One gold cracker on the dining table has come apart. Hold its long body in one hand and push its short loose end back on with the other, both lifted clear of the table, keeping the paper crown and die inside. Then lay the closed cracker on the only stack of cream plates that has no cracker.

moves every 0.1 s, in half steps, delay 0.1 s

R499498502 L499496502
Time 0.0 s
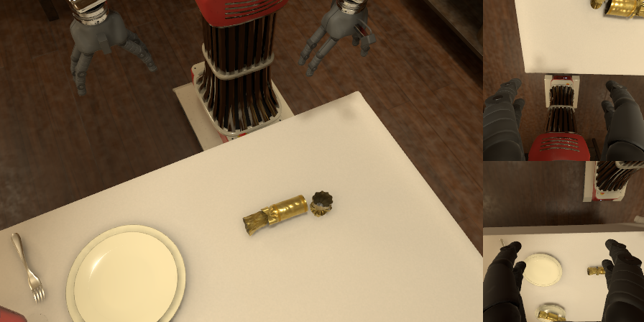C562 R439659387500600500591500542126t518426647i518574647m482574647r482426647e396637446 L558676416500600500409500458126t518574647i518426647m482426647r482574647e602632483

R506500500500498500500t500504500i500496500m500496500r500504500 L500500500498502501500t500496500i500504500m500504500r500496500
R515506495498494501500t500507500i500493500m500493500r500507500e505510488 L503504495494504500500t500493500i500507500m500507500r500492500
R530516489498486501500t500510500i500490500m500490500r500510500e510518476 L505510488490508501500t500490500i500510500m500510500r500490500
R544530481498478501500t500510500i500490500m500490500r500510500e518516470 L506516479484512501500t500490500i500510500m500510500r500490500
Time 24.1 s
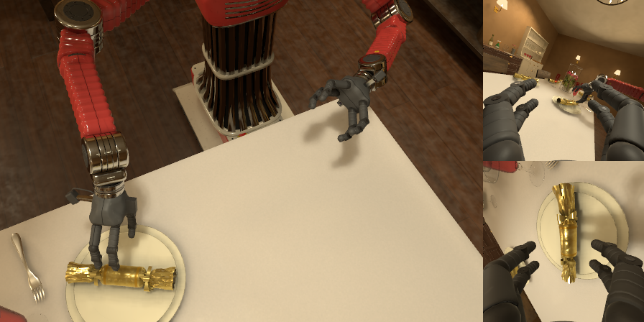C562 R437710314495584447509554584086t518450647i518551647m482551647r482450647e412661423 L557688381442478422432460562085t518551646i518450646m482450646r482550647e623721500

R503446530
R501466518
R500484508
hold
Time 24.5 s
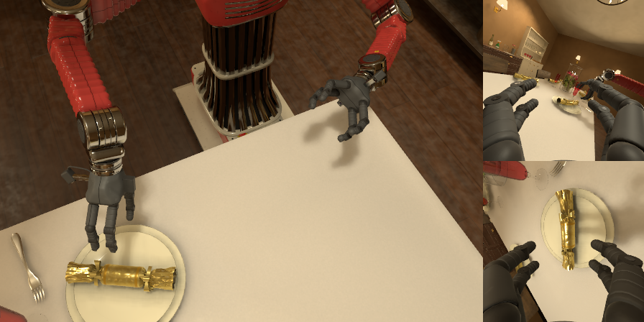C562 R437703319495585447509553584086t518450647i518551647m482551647r482450647e408658426 L557688381442478422432460562085t518551646i518450646m482450646r482550647e623721500

R499496502
hold
hold
hold
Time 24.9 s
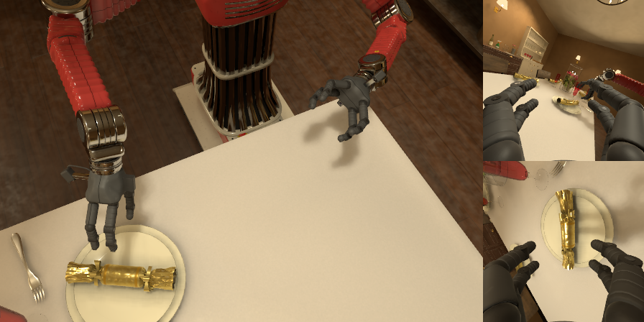C562 R437702319495585447509553584086t518450647i518551647m482551647r482450647e408658426 L557688381442478422432460562085t518551646i518450646m482450646r482550647e624721500

hold
hold
hold
hold
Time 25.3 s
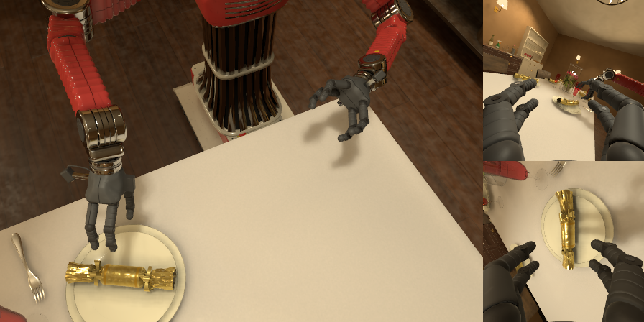C562 R437702319495585447509553584086t518450647i518551647m482551647r482450647e408658426 L557688381442478422432460562085t518551646i518450646m482450646r482550647e624721500

done
